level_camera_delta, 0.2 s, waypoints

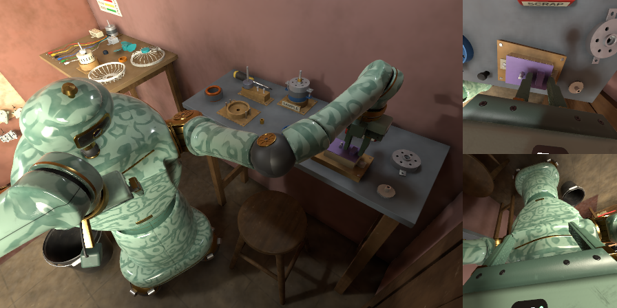R -280 408 266, -26 86 45, -87 0 -49, 110. L 293 539 495, 1 100 0, 75 -1 -67, 30. Base. Camera 610, -7 73 68, 100 10 0

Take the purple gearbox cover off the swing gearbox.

R500500500 L500500499500500500470 B500500500
